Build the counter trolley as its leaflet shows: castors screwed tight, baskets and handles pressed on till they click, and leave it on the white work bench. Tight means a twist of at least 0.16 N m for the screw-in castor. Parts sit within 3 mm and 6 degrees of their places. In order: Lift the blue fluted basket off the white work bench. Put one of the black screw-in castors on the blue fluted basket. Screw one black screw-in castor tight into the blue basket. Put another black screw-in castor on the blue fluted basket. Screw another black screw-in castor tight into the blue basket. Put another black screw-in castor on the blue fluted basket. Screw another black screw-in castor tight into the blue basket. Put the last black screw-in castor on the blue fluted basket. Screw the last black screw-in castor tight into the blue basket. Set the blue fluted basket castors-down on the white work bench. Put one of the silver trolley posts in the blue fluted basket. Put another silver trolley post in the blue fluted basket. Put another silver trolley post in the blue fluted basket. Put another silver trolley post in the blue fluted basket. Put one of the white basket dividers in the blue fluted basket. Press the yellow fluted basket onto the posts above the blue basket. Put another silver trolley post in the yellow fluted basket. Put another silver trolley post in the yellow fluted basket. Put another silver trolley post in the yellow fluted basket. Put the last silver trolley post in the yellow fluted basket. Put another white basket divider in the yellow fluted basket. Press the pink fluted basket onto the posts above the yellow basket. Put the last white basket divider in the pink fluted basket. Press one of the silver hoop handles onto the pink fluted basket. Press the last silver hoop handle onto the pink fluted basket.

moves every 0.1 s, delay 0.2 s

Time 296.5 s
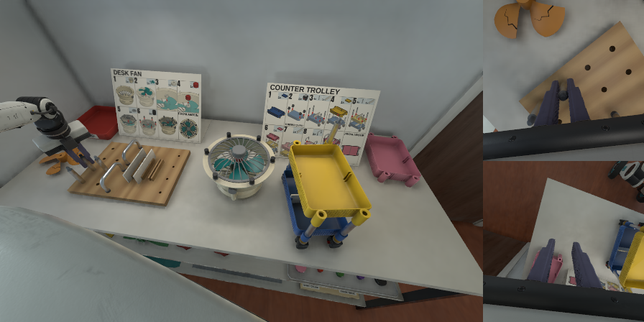C548 R642556309500600500400500497032e614506241 L348636370486598511562500579015e379544295 E523548

L500488500
L501476500500501499500
L503463500499504499500
L509454500499506500500
L516451499499507500500
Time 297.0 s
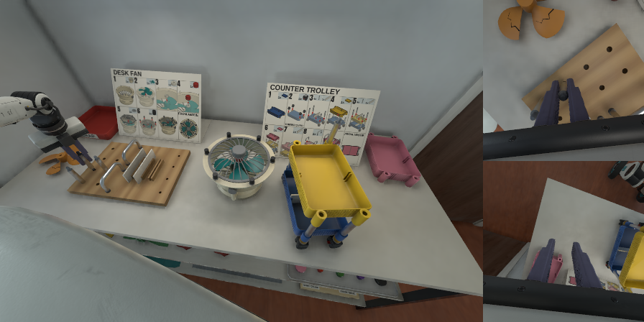C548 R642556309500600500400500497032e614506241 L348631370487598511562500578015e377542293 E523548

L523453498499508500500
L531457498499509499500
L538462498499509499500
L543468498498509499500
L546473498498510499500
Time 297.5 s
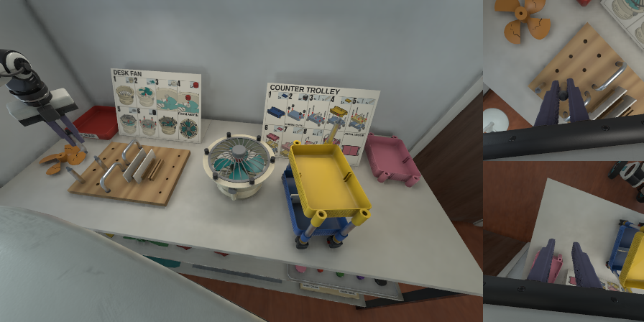C548 R642556309500600500400500497032e614506241 L359605369489599512573500569015e373536286 E523548

L549477498499510499500
L552481497499510499500
L553484497499511499500
L553486497499511499500
L554488497499511499500
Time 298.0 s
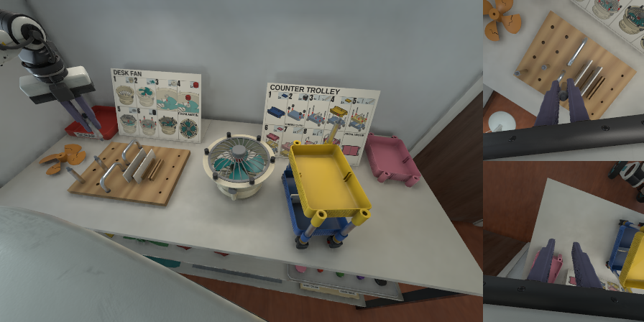C548 R642556309500600500400500497032e614506241 L385590368491599512584501554015e374535288 E523548

Re500500499 L554491497499511499500e511497517
L554493497499512499500
L554493497500512499500
L554495497500511499500
L554496498500511499500
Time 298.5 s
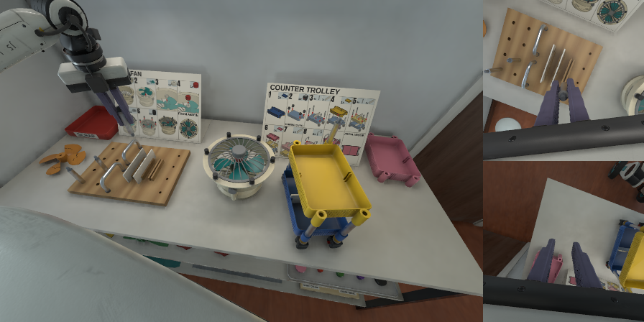C548 R642556309500600500400500497032e614506241 L414584367495599513594500534015e379535296 E523548

L555497497500512500500
L555498497500512500500
L554499497500511499500
L554499497500511499500
L555499497500512499500
